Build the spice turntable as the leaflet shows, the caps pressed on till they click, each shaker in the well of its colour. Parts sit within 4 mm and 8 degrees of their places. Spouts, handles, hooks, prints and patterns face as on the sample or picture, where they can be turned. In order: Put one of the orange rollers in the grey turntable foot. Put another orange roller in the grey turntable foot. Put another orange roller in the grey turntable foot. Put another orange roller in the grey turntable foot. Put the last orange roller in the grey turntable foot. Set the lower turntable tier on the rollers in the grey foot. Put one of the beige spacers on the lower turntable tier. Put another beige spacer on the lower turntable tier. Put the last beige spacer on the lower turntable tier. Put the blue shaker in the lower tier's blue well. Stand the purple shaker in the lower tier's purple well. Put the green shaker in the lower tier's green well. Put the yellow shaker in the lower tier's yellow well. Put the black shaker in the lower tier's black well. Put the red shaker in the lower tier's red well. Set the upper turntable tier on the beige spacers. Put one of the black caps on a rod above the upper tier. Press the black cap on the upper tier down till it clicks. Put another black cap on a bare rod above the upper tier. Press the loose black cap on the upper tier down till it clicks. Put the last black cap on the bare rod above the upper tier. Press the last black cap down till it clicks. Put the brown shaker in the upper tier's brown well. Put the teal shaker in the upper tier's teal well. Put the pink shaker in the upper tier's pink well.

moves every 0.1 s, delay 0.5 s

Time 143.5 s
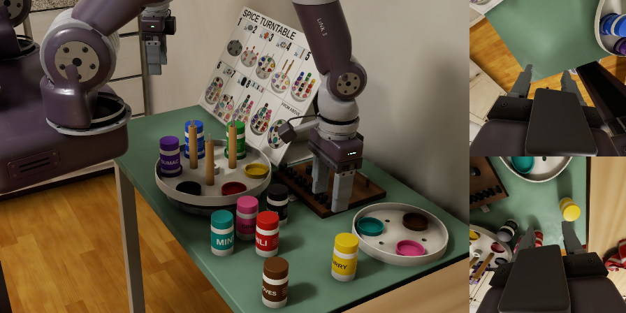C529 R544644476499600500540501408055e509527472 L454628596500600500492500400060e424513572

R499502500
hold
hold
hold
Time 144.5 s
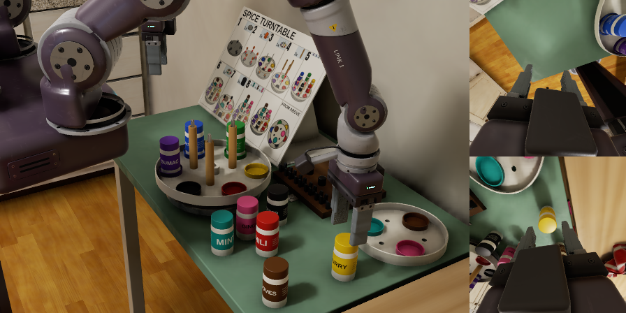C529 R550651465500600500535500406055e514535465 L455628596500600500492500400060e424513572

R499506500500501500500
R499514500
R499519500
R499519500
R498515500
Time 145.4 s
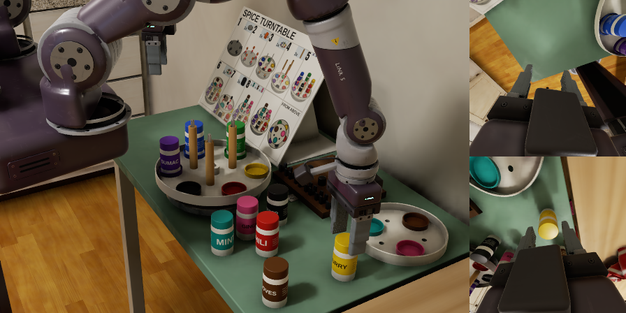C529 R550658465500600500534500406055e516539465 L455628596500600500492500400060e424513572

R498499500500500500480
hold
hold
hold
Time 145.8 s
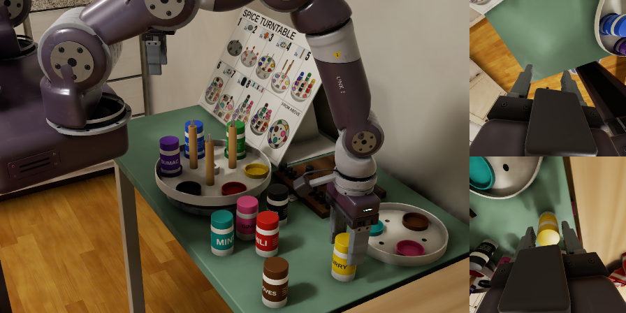C529 R550662465500600500534500406055e517543465 L455628596500600500492500400060e424513572

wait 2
R499493500
R498486501
R496480507
R492476515
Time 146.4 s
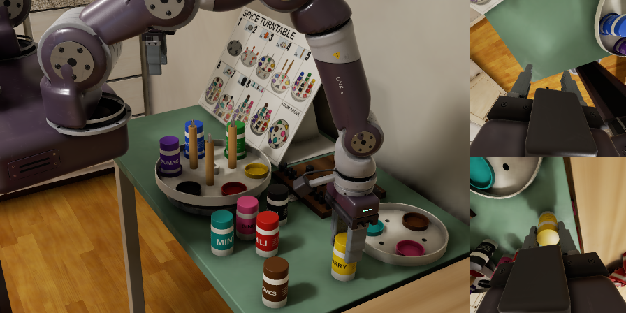C529 R550662465500600500534500406041e517543465 L455628596500600500492500400060e424513572

R487475523
R485476526
R487481523
R490486517
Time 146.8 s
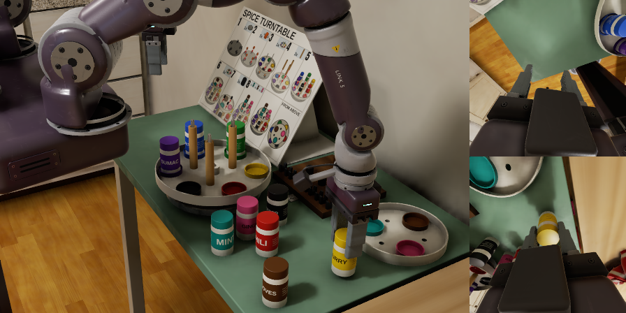C529 R550659466500600500534500406041e516541465 L455628596500600500492500400060e424513572

R489487518
R487485523
R482483532
R479482539
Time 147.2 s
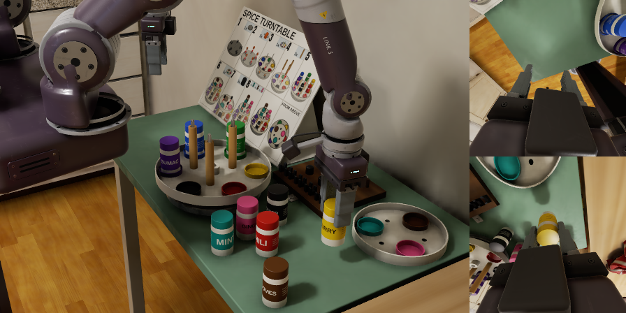C529 R545649475501600499534499406041e511532471 L454628596500600500492500400060e424513572

R479486538
R482492532
R486496523
R490498518
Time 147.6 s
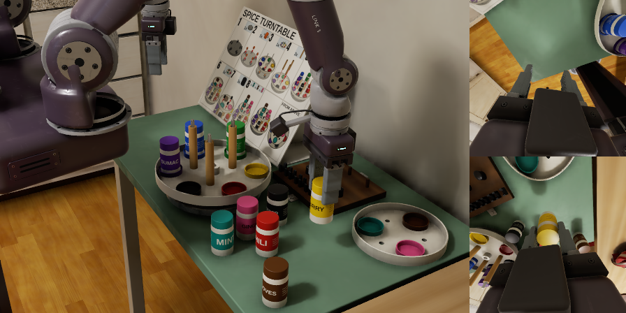C529 R540643484500600500534499406041e507526477 L455628596500600500492500400060e424513572

R488499523
R483500531
R479501537
R477502540
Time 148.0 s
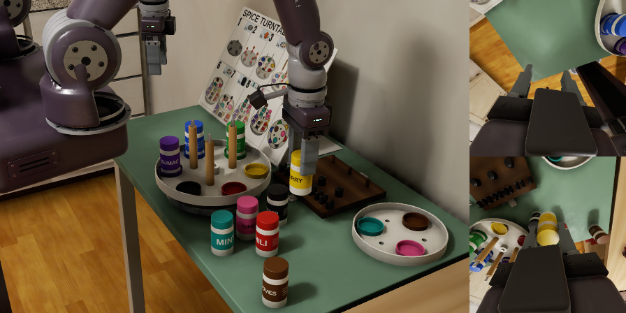C529 R532638499500600499534499406041e500521486 L454628596500600500492500400060e424513572

R481502533
R486501525
R489501520
R489502520
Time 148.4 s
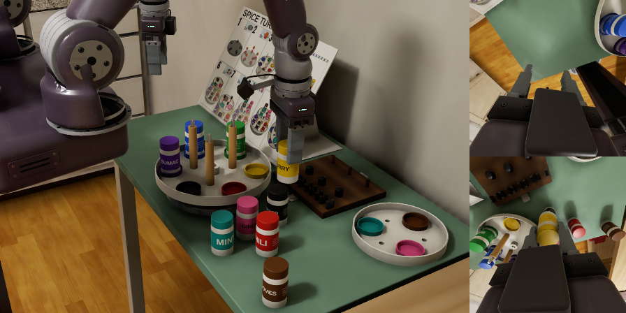C529 R526638511500600499534499406041e497520493 L455628596500600500492500400060e424513572

R487504524
R485506526
R488508519
R494508510
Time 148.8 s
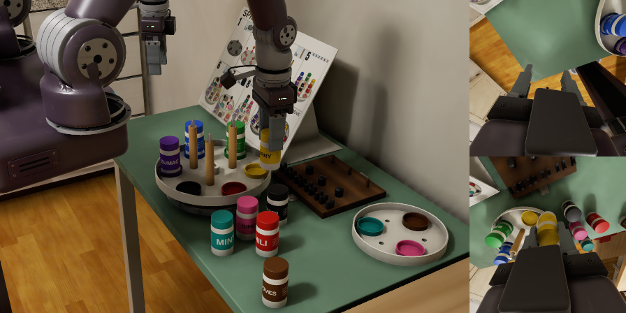C529 R519640524500600499534499406041e492521502 L454628597500600500492500400060e424513572

R498505503
R499502500
R499501499501500500500
hold
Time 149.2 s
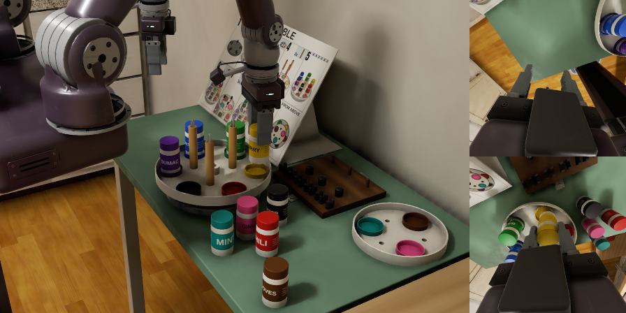C529 R513642534500600499534499406041e489524509 L454628596500600500492500400060e424513572

hold
hold
hold
hold
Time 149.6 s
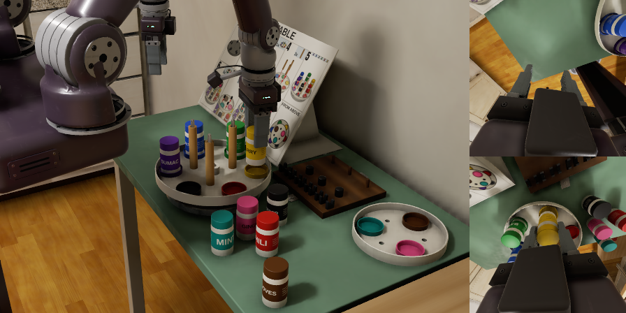C529 R512644536500600500534500406041e489526512 L454628596500600500492500400060e424513572

R500499498
hold
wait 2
R500503499
R501507498
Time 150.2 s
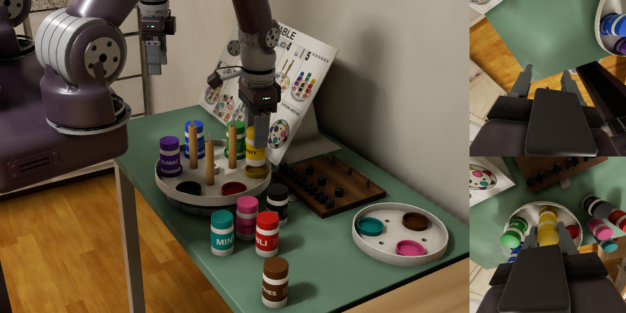C529 R512645536500600501534501406041e489526512 L454628596500600500492500400060e424513572

R501509498
R500509499
R499508499
R499506499
R499503499
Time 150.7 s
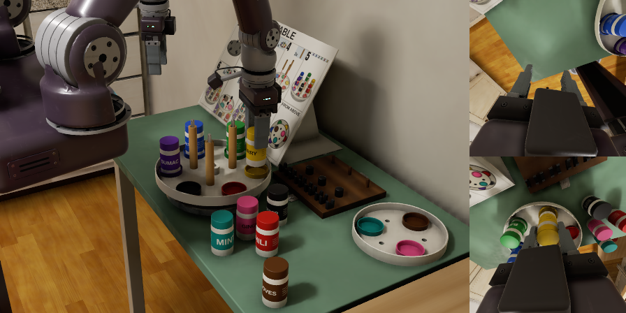C529 R512645536500600500534500406041e489527512 L454628596500600500492500400060e424513572

R499502499
hold
hold
R500499500500500500514
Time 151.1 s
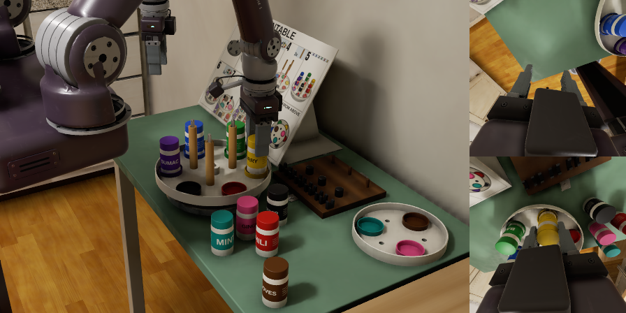C529 R513650535500600500534500406041e491530513 L454628596500600500492500400060e424513572

hold
hold
hold
R499498499
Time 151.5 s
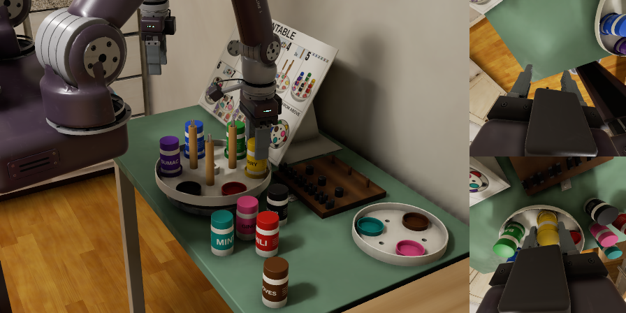C529 R513651535500600500534500406041e492531513 L454628596500600500492500400060e424513572

R499490499
R499481499
R499479499
R500482497
R503485490
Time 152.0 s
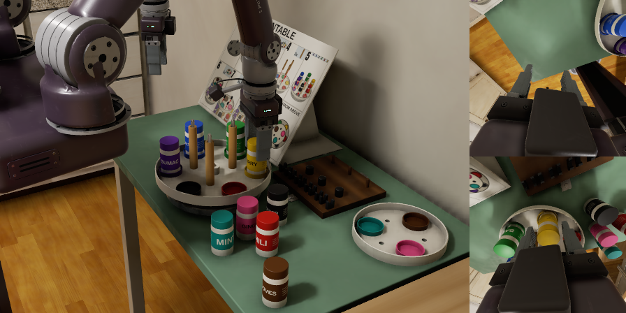C529 R513651536500600500534500406055e492531513 L454628596500600500492500400060e424513572

R505488482
R505494480
R505498482
R506502478
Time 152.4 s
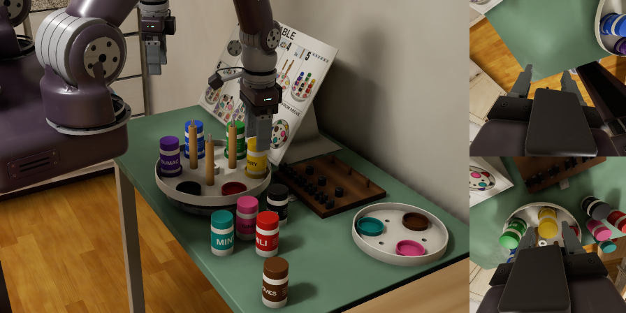C529 R513644535500600501534501406055e489527511 L454628596500600500492500400060e424513572

R508504474
R509506471
R509508470
R506507476
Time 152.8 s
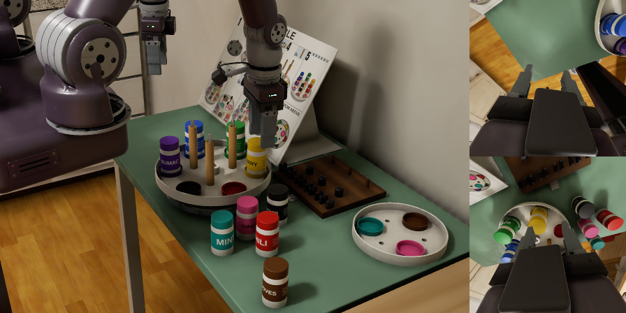C529 R515640529500600501534501406055e490522506 L454628596500600500492500400060e424513572

R504507482
R505509482499500499500
R506512480
R504512485
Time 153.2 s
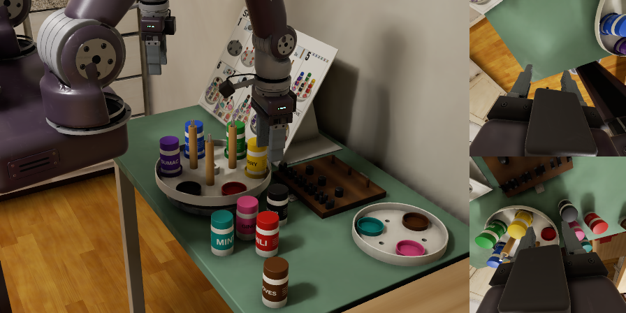C529 R519643517500600501534501406055e494522501 L454628596500600500492500400060e424513572

R501510492
R500506497
R499503499
R499501500
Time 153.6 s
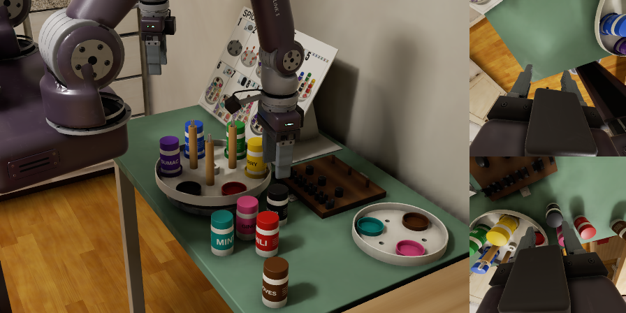C529 R522647509500600500534500406055e498525496 L454628596500600500492500400060e424513572

hold
hold
R499506500
R499514501
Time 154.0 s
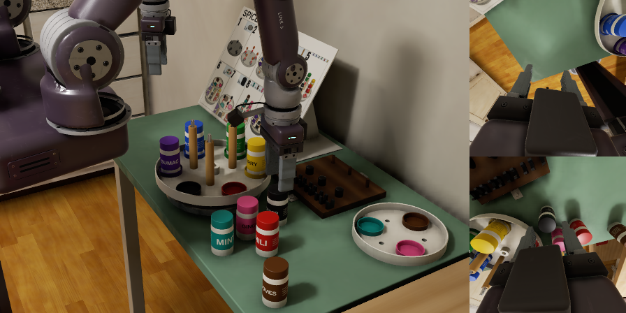C529 R523651506500600500534500406055e501528495 L454628596500600500492500400060e424513572

R499519501
R499519500
R498516499
R499511499
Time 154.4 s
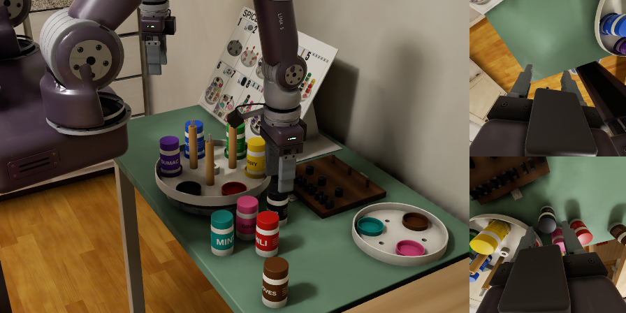C529 R523651506500600500534500406055e501529495 L454628596500600500492500400060e424513572

R499506500
hold
hold
R499499499500500500480
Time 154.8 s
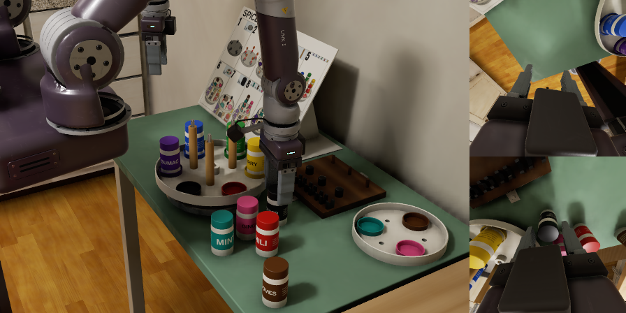C529 R523660506500600500534500406055e504535497 L455628596500600500492500400060e424513572

R499499499
hold
hold
hold
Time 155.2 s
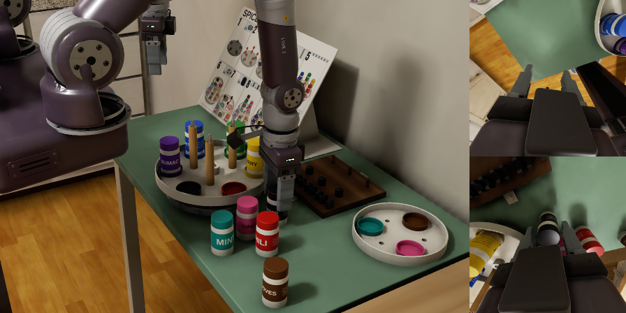C529 R523662506500600500534500406055e506538497 L454628596500600500492500400060e424513572

hold
R499493500
R499485500
R496478500
R492472501
R485465503
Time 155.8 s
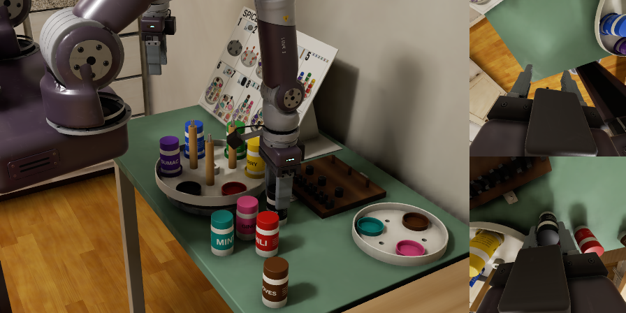C529 R523662506500600500534500406041e506538497 L454628596500600500492500400060e424513572

R478461504
R478466504
R481474504
R484480503
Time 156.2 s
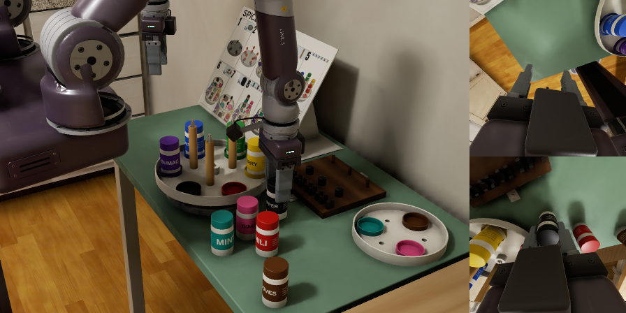C529 R522657506500600500534500406041e503533496 L455628596500600500492500400060e424513572

R485482503
R479478504
R470472506
R462472508
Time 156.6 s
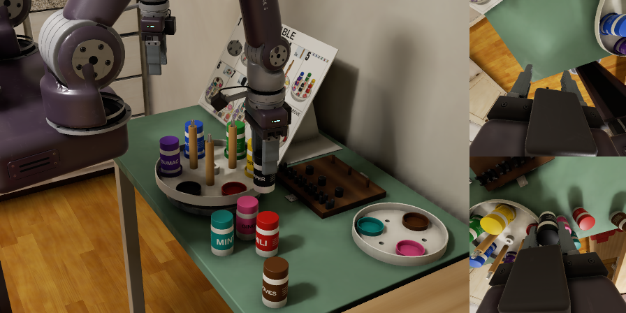C529 R515642508501600500534500406041e493520495 L454628596500600500492500400060e424513572

R460477508
R467486507e479487501 Le499500500
R474494506
R477501505
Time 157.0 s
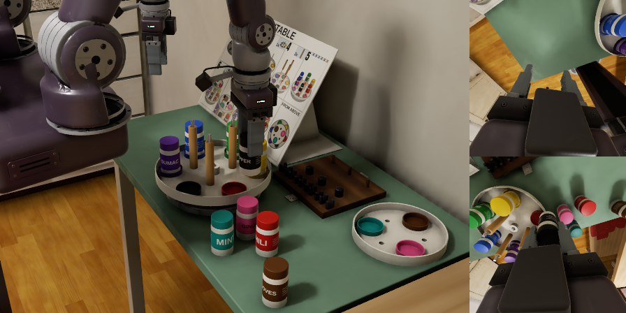C529 R507633509500600500534500406041e485512494 L455629596500600500492500400060e424513572

R477506504
R475518505
R475531505
R484537503
